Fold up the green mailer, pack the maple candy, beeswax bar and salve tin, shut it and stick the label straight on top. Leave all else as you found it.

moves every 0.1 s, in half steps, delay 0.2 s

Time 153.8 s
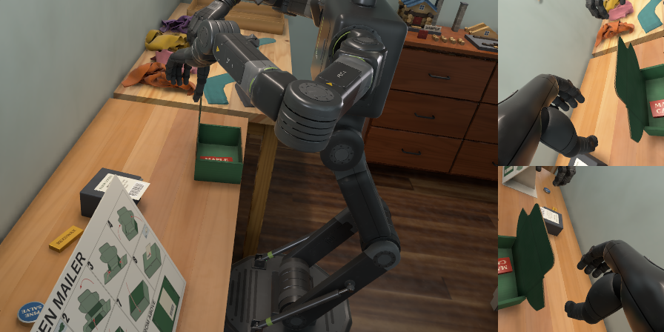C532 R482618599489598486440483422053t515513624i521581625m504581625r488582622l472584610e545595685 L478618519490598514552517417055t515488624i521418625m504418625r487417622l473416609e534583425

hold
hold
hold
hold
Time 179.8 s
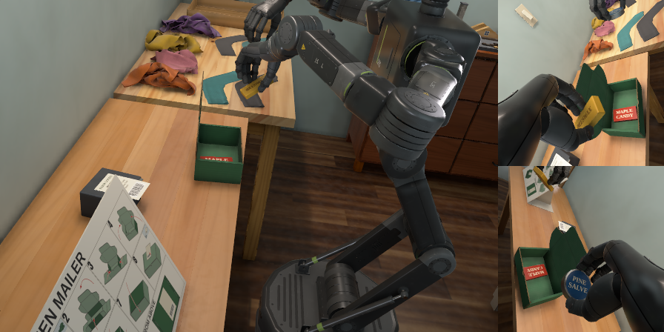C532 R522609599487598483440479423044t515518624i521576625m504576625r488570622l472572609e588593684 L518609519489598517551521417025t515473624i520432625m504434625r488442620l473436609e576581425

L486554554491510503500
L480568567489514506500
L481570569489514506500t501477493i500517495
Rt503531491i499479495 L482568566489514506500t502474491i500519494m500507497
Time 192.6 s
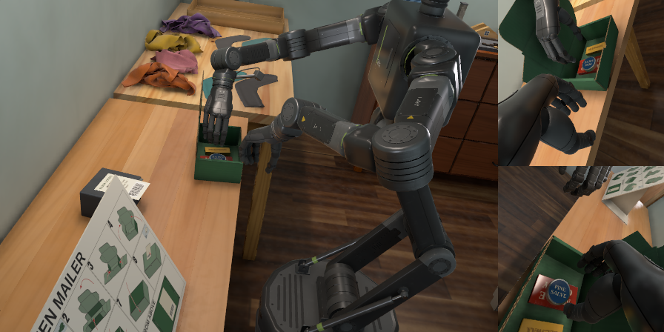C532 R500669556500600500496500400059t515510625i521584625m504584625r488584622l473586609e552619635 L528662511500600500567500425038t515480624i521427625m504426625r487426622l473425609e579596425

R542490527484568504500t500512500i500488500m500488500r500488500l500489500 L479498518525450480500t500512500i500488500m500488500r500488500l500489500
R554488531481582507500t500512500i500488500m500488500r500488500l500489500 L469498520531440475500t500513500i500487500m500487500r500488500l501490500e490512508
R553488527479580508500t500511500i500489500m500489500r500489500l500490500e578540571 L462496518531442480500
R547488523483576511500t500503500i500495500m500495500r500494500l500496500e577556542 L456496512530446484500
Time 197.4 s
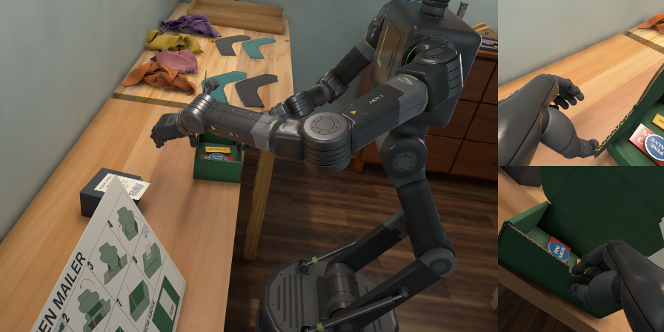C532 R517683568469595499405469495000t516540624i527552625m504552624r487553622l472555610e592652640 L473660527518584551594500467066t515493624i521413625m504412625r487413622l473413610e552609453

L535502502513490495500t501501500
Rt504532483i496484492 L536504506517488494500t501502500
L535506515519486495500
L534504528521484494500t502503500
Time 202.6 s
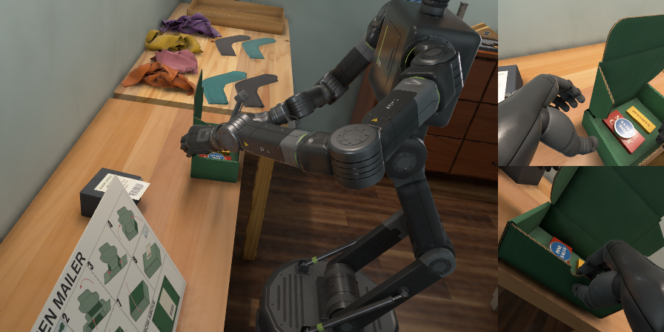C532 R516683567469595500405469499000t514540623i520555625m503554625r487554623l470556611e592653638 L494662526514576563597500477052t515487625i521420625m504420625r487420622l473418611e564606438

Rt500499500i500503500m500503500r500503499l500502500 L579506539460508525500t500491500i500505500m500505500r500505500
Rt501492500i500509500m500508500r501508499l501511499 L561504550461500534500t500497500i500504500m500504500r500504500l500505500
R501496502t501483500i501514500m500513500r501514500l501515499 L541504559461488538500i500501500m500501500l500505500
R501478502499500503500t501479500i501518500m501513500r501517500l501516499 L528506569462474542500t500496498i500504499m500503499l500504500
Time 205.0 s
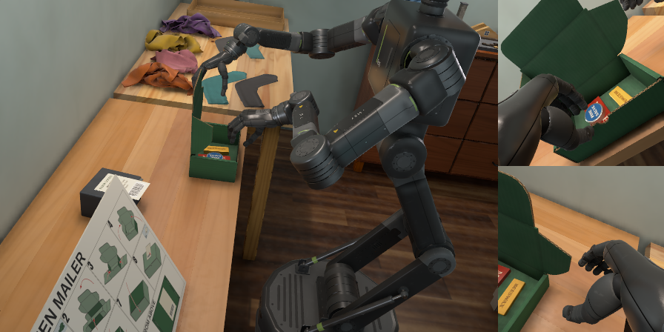C532 R485659611504590456400500492067t515506625i520588625m504588625r488587622l473590609e581624667 L515671558466594504593534489026t515474625i521433625m504433625r487432622l472430609e555633473

R433500491494482500500
R457500476494480500500
R472502455494476500500 L504498499
R488504440492476501500
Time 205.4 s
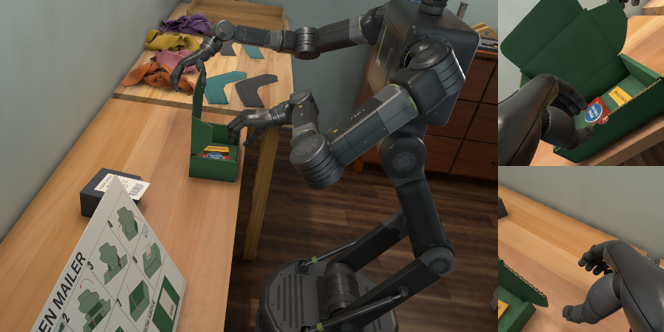C532 R469659610509588453402501482067t515506625i520588625m504588625r488587622l473590609e566622655 L515671558466594504593534489026t515474625i521433625m504433625r487432622l472430609e555633473

R504504443493480498500
R513502461495488498500
R512498481
hold
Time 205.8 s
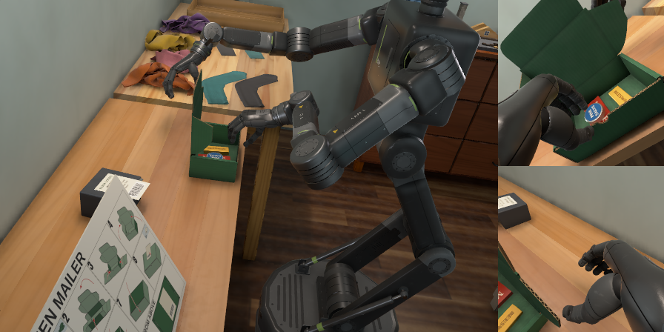C532 R467660600517585451405500468067t515506625i520588625m504588625r488587622l473590609e558621645 L515671558466594504593534489026t515474625i521433625m504433625r487432622l472430609e555633473

hold
hold
hold
hold
R501498497
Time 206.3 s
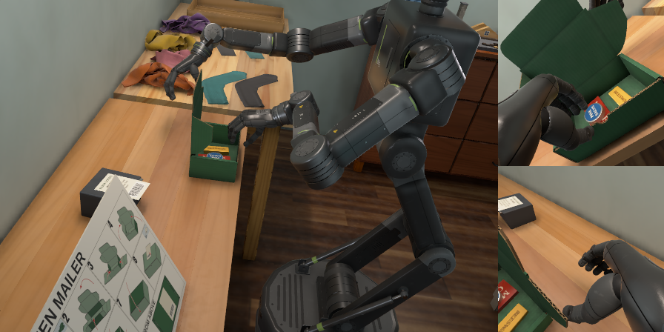C532 R468660599518585450406500467067t515506625i520588625m504588625r488587622l473590609e559621644 L515671558466594504593534489026t515474625i521433625m504433625r487432622l472430609e555633473

R500496496 L502496495
R500496496
hold
hold
R508498499 L500510500500498500500t500498500m500501500r500501500l500501500
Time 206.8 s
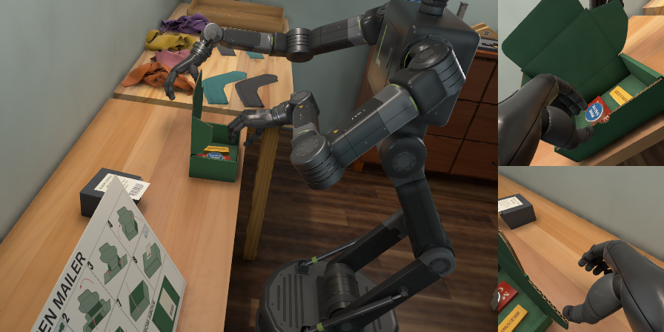C532 R468660598518585450406500467067t515506625i520588625m504588625r488587622l473590609e558621644 L515671557466594504593534489026t515474625i521433625m504433625r487432622l472430609e555633473

R512498498 L500522500t500494500i500504500m500505500r500505500l500505500
R512498498 L500532500499496498500
L500534500499494498500t500494500i500504500m500505500r500505500l500505500e503510509
L500536500500492496500t500495500i500504500m500505500r500505500l500505500e503510514
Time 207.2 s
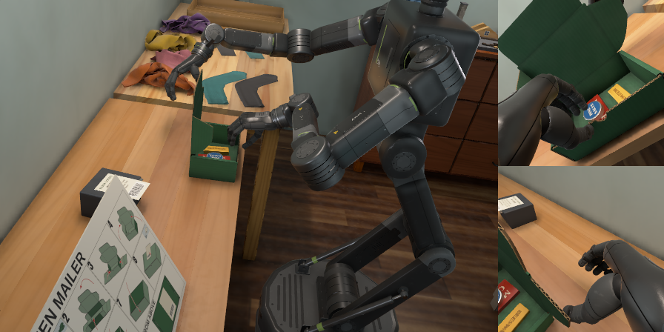C532 R469660598518585450406500467067t515506625i520588625m504588625r488587622l473590609e559622645 L515674558466594504594534490021t515470625i521434625m504435625r487435622l472433609e556634473

L499536498500490496500t500495500i500504500m500505500r500505500l500505500
L502524499t500495500i500504500m500505500r500505500l500505500
Lt500495500i500504500m500505500r500505500l500505500
Lt500500499i500504500m500505500r500505500l500505500
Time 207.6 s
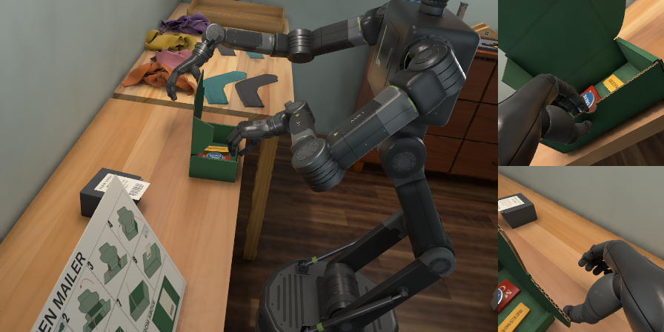C532 R470660598518585450406501467067t515506625i520588625m504588625r488587622l473590609e560622645 L514682558469595502595531496009t515465625i521439625m504441625r487441622l472439609e557636476

Li500505500m500505500r500505500l500505500
Li500505500m500505500r500505500l500501500
Li500505500
L503502497500498500500t500499500i500501500m500501499r500504500l500501500
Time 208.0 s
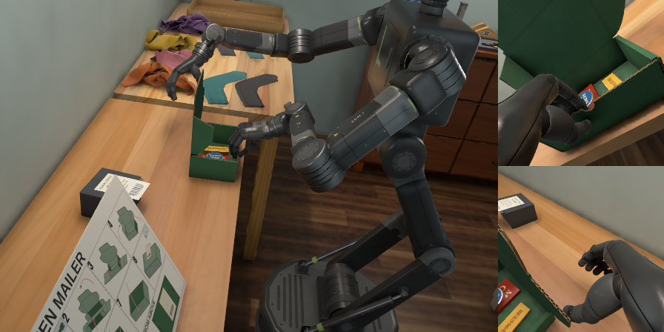C532 R470660598518585450406501467067t515506625i520588625m504588625r488587622l473590609e560622645 L514682558469595502595531496003t515464624i521444625m504447626r487446622l472444610e558637477

L503506497t501486496i499505498m500503498r501503499
L504510499t503474489i499511494m501506496r501505498l500502499
L502510499t504467483i499515492m501509495r501507497l501503499
L502512499
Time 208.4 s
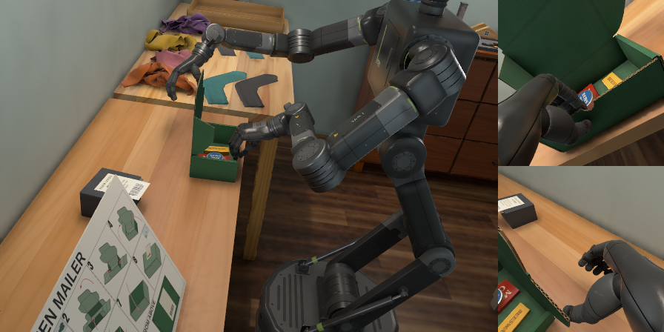C532 R470660598518585450406500467067t515506625i520588625m504588625r488587622l473590609e560622645 L514683558469595501595531496000t515463624i521448625m504449625r487448623l472444610e558637477

R502498499 L500514500t504470485m500510495r501507496
R511498500498500501500 Li493514493r502508496
R522500502494504500500 Li492514493
R533502503490506497500 Lr502507497
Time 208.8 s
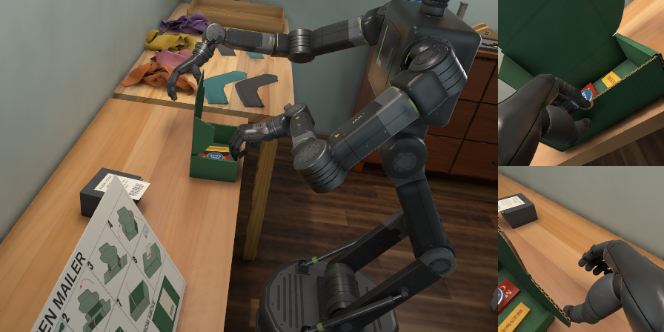C532 R470660598518585450406500467067t515506625i520588625m504588625r488587622l473590609e559622645 L514683557468595501595532496000t516461623i527450624m504449625r487449622l473445609e558638477

R537502501488508496500
R538502499485510495500 Li493516492l501503499
R540504492481514494500t501498499
R537504480478516493500
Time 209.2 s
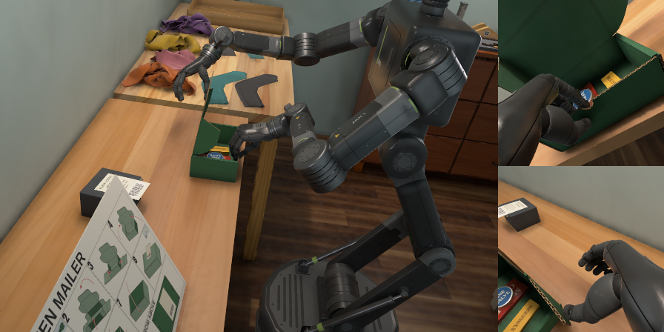C532 R476660598517581444404499471065t514508625i520588625m504588625r488587622l473590609e565626650 L515683558469595501595531496000t515461623i526449624m503449625r488449622l472445609e558638477

R534504466478518493500t503496499
R524502455486518497500e531520510
R513500450493518498500t504497500 L499512496
R499494447498518501500t505497501
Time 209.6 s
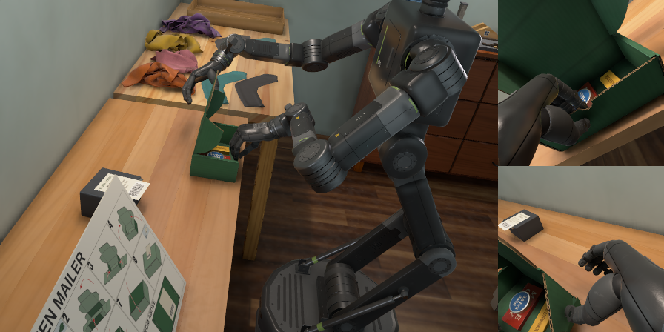C532 R482660595514573433402500480065t513508624i520588625m504588625r488587622l473590609e574632654 L515683558469595501595531496000t514461623i522449624m502449625r488449622l472445609e558638477

R487494447498518501500
R477496455498516501500
R468496465500514500500t504500501
R465496475500512500500t503501501
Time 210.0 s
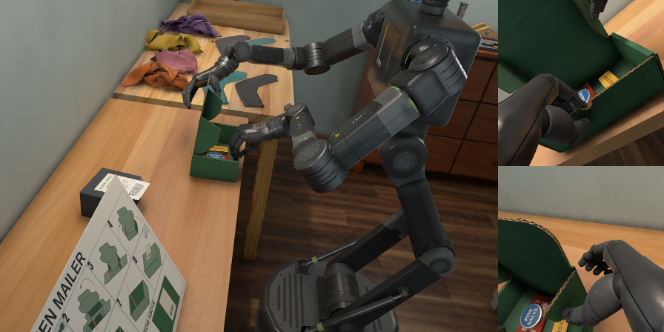C532 R482660585505571429400500494069t515504624i520588625m504588625r488587622l473590609e576634653 L514683558468595502595532496000t514460623i522448625m502449625r488449622l472446609e558638477

R465496481500512500500t503503500 Lt506471486m502511494r501508496l502502499
R468500488500510500500t502504500
R472502493
R482502498501504502500t501504500 Li497518491l499500500
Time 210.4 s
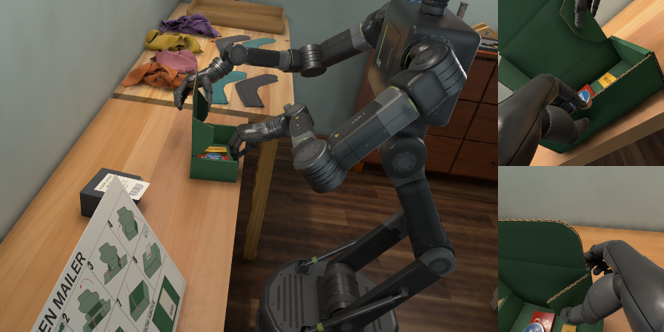C532 R476660581500570429400500501070t516503625i520588625m504588625r488587622l473590609e572635648 L514683558468595502595532496000t515460623i522448625m502449625r488449622l473446609e558638477

Rt500505500
Rt499505500
Rt498505500
Li497519490m504512493l500501500
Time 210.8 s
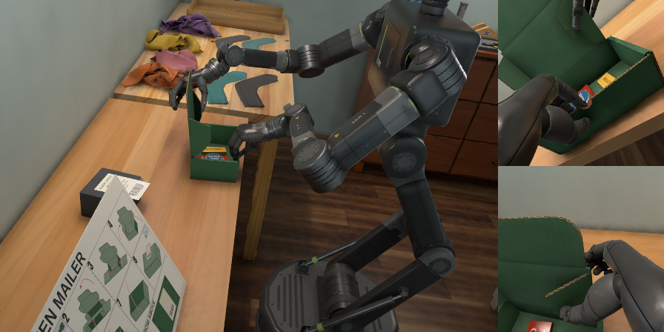C532 R472660580497570429400500504068t518504624i520588625m504588625r488587622l473590609e569634645 L514683558468595502595532496000t515460623i523448625m501449625r488450622l472446609e558638477

Rt498505500
hold
Rt498504500 Li499518491
Rt498504501
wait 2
R513498501500496500500
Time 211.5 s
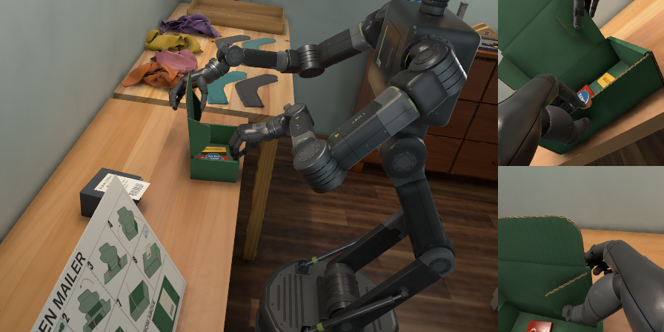C532 R472660580497570429400500504066t515507624i520588625m504588625r488587622l473590609e569634645 L514684558468595502595532496000t515460623i521448625m501449625r488450622l472447609e558638477

R537496508500492500500t500503500
R552496519500486500500
R552498530500482500500t501501499
R537500542500478500500t501500499
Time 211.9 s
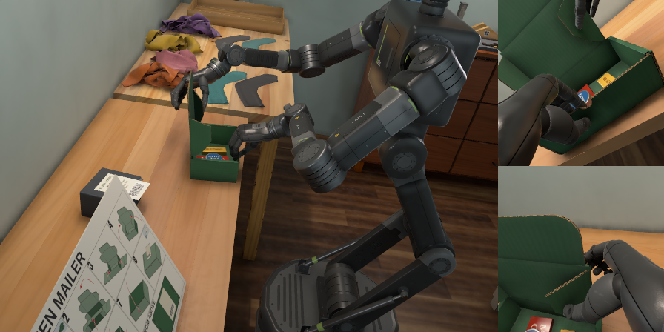C532 R475660581499571429400500501064t514508625i520588625m504588625r488587622l473590609e571635647 L514684558468595502595532496000t515460623i521448625m502449625r488450622l472447609e558638477

R518500553500478500500t501498499
R499498560500482500500t501497500 Lt506472487m504513493l499501500
R491498563500488500500
R491498550500492500500
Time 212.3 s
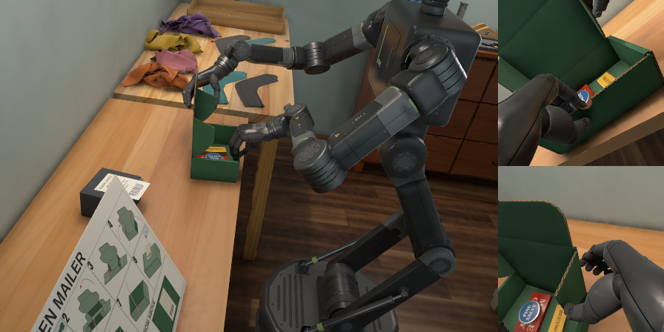C532 R483660589508571430401500488064t515509624i520588625m504588625r488587622l473590609e576633654 L514684558468595502595532496000t515460623i521448625m502449625r488450622l472447609e558638477

R497498527t500499500
Li498519490m504513492l501502500
hold
hold
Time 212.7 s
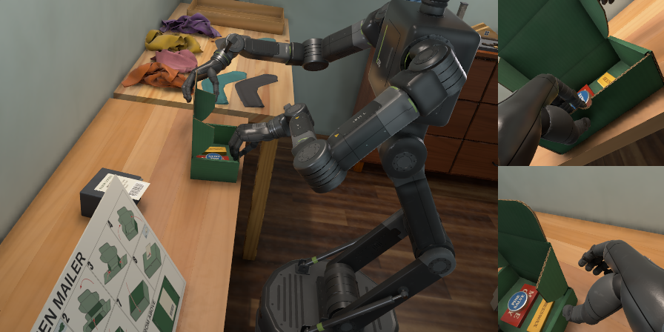C532 R482660599513571430402499482066t515507624i520588625m504588625r488587622l473590609e575631655 L514683558468595502595532496000t515460623i521448625m501449625r488450622l471447609e558638477

hold
hold
R499500498
hold
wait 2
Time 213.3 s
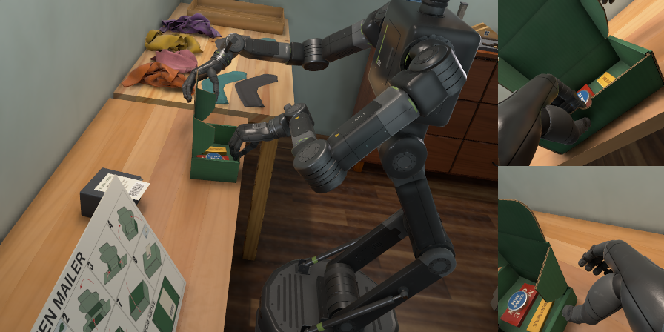C532 R482660599513571430402500482066t515506624i520588625m504588625r488587622l473590609e575631655 L514683558468595502595532496000t515460623i521448625m502449625r488450622l472448609e558638477

R490456495520502503500t500506500i501494500m500494500r500495500l500493501 Lt505473487m503513493r501507496l500502499
R482414492541504506500t500512500i501488500m500489500r500489500l500487501
R477388489550504509500t500512500i500488500m500488500r500488500l499487500
R482398487550502507500t500511500i500488500m500488500r500488500l499490500 Li499518491m502512494
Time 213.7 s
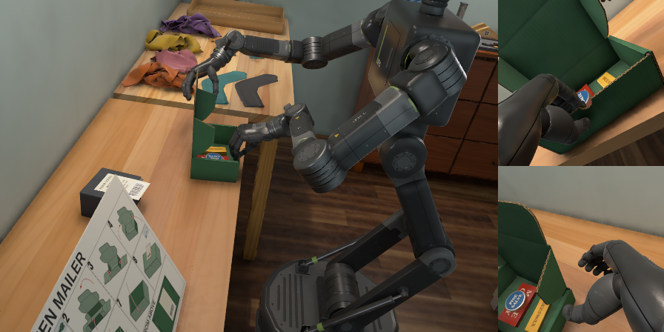C532 R480656599511576436402500482061t515509624i521585625m504585625r488585622l473586609e574630656 L514683558468595501595532496000t515460623i521448625m503449625r487450622l471448609e558638477

R487396477548500508500t500510500i500488500m500488500r500488500l500490500
R492396462546498508500t500509500i500489500m500489500r500493500l500495500 Lm501511494
R498404443541496508500t500508500i500495500m500495500r500494500l500495500 Li500517491m500509495
R502420425536494506500t500503500i500497500m500497500r500497500l500497500e439434450
